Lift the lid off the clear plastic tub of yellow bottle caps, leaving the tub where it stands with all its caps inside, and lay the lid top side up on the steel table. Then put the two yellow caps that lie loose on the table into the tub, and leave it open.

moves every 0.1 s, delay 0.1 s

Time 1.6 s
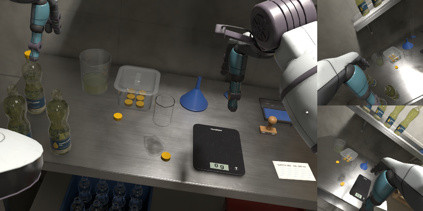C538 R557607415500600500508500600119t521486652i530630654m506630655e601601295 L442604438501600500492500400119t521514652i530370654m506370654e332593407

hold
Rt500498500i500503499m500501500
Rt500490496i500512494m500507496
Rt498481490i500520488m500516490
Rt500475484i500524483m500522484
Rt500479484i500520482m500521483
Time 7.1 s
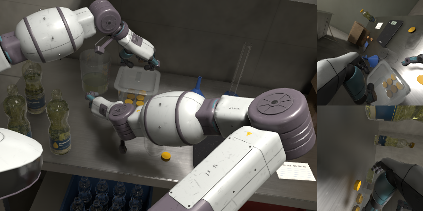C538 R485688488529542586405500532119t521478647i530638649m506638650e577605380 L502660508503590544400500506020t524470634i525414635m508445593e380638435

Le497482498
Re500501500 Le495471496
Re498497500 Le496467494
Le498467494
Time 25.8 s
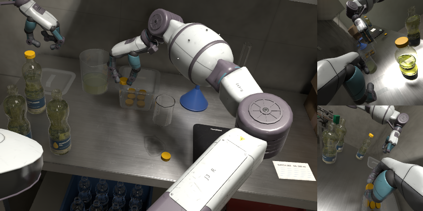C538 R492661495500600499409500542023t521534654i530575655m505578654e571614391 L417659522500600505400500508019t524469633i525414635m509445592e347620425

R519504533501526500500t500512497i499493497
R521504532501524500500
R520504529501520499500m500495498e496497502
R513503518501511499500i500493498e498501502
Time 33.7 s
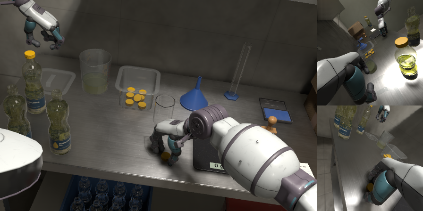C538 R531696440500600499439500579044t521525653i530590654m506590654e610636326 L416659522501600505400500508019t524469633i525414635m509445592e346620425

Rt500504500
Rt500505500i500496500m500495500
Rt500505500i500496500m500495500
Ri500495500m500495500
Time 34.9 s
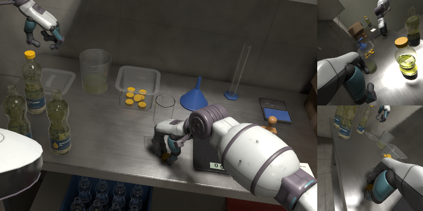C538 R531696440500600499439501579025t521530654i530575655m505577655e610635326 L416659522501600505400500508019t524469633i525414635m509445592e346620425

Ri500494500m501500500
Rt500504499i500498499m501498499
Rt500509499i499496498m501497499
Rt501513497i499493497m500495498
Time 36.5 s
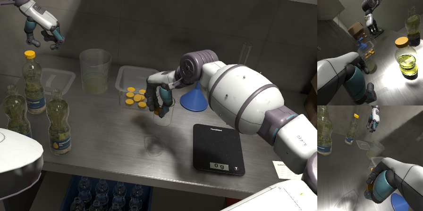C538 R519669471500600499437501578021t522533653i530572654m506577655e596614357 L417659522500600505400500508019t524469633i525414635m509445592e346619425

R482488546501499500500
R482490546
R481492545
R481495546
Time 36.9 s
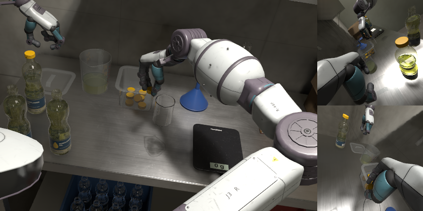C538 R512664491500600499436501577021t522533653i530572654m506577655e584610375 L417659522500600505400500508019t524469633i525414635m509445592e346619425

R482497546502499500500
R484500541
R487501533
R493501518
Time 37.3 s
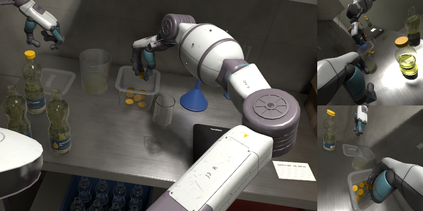C538 R505663509500600499435500576021t522533653i530572654m506577655e571610389 L417659522500600505400500508019t524469633i525414635m509445592e346619425

R499500505501500499500
Rt500511498i500494498
Rt500509498i500495498 L501500499
hold
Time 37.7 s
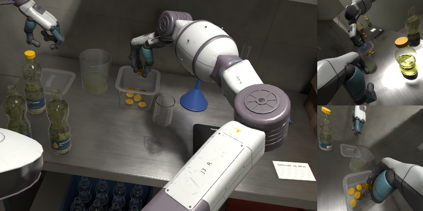C538 R505663510500600500435500576022t521533653i530572654m506577655e570610390 L417659522500600505400500508019t524469633i525414635m509445592e346620425

R500501501i500495499m500496498
R500501501
L500499500
hold
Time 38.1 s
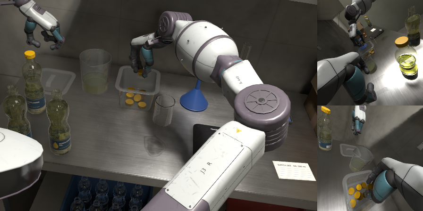C538 R505663511500600500435500576022t522533653i530572655m506577654e570610390 L417659522500600505400500508019t524469633i525414635m509445592e346620425

hold
hold
R500514501
R500529500500500501500
R500542500
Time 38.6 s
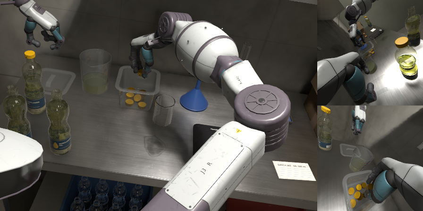C538 R505667511500600500435500576022t522533653i530572655m506577654e571613391 L417659522501600505400500508019t524469633i525414635m509445592e346620425

R501546500
R500540500
R500531500
R500520499
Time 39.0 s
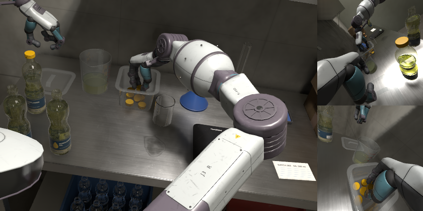C538 R505685511500600500435500576022t522533653i530572655m506577654e572619392 L417659522500600505400500508019t524469633i525414635m509445592e346620425

R500513499
R500505500
hold
R500502500t501510498
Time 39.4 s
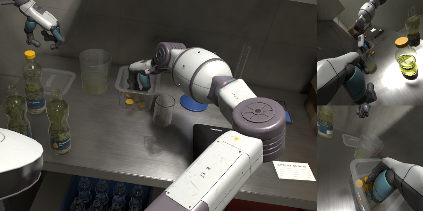C538 R505689511500600500435499576022t521533653i530572655m506577654e572620392 L417659522500600505400500508019t524469633i525414635m509445592e346620425

Rt501512498i499494498m500495499
Rt501513497i499493497
R500503500
R500505500
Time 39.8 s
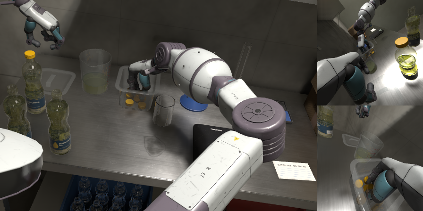C538 R505689511500600501435499576021t522533653i530572654m505577655e572620392 L417659522500600505400500508019t524469633i525414635m509445592e346620425

Rm501494498
hold
hold
Rt500506499i500497499m500497499
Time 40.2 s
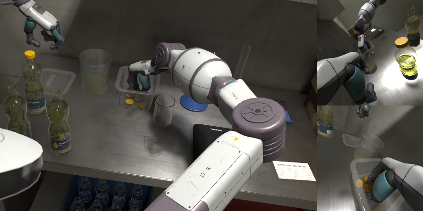C538 R505690511500600501435499576021t522533653i530572654m506577655e572620392 L417659522500600505400500508019t524469633i525414635m509445592e346620425

R500503500t500501500i500499500m499500500
R500502500t500499500i500501500m500501500
Rm500501500
R500500500t500499500i500501500m500501500
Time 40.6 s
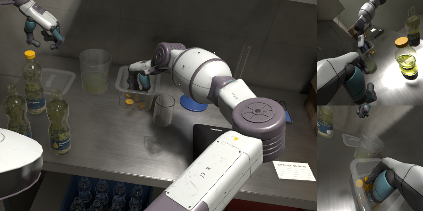C538 R505690511500600500435500576024t521531653i530573654m505579655e572620392 L417659522500600505400500508019t524469633i525414635m509445592e346620425

R500496500i500501500m500501500
R500482500t500495500i500506500m500505500
R500468501t500494500i500511500m501508500e499493499
R500456501t500496499i500511500m501506499e498487497
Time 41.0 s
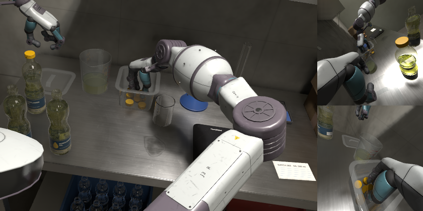C538 R505683511500600500435499576033t521527653i530579654m505584655e572618392 L417659522500600505400500508019t524469633i525414635m509445592e346620425

R502452498t500500499
R508453491t500502500
R517460482t500503500
R527475471
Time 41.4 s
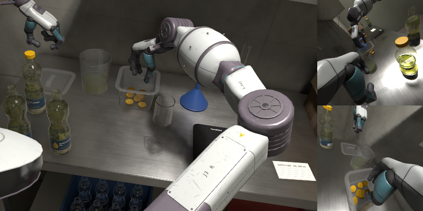C538 R508663507500600501435499576038t521528653i530586654m506586654e574611386 L416659522501600505400500508019t524469633i525414635m509445592e347620425

R534489463t500502500
R537497461
R536498461
R535498461
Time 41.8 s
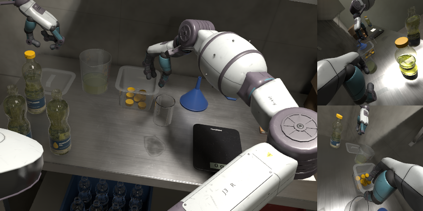C538 R523660490500600501435499576036t521530653i530586654m506586654e588612369 L417659522501600505400500508019t524469633i525414635m509445592e346620425

R535498461
R532499465
R527499471
R516500483
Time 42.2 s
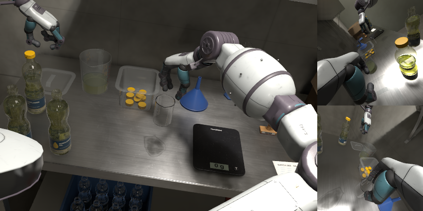C538 R536659474500600501435499576036t521530653i530586654m506586654e598616353 L417659522501600505400500508019t524469633i525414635m509445592e346620425

hold
hold
L499501501
hold
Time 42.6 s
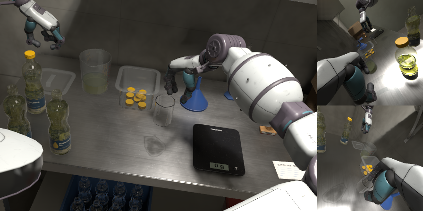C538 R537659473500600501435499576036t521530653i530586654m506586654e599617352 L417659522500600505400500508019t524469633i525414635m509445592e347620425

R501500499
hold
L500500500
hold
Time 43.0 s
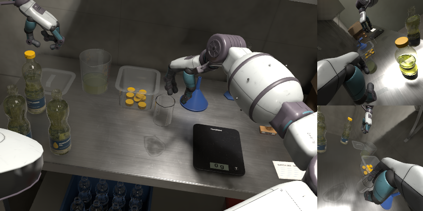C538 R537659473500600500435499576036t521530653i530586654m506586654e599617352 L417659522500600505400500508019t524469633i525414635m509445592e346620425

hold
R500500500
hold
hold
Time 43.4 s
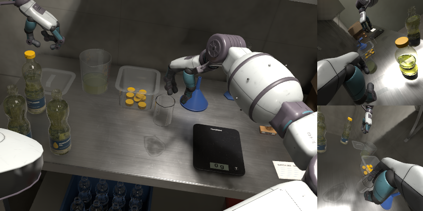C538 R537659473500600500435500576036t521530653i530586654m506586654e599617352 L417659522500600505400500508019t524469633i525414635m509445592e347620425

hold
hold
hold
hold
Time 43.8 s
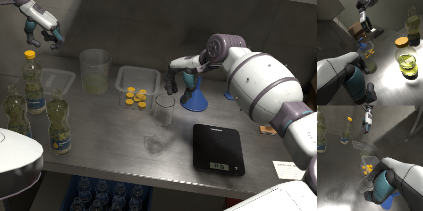C538 R537659473500600500435500576036t521530653i530586654m506586654e599617352 L417659522500600505400500508019t524469633i525414635m509445592e347620425

done
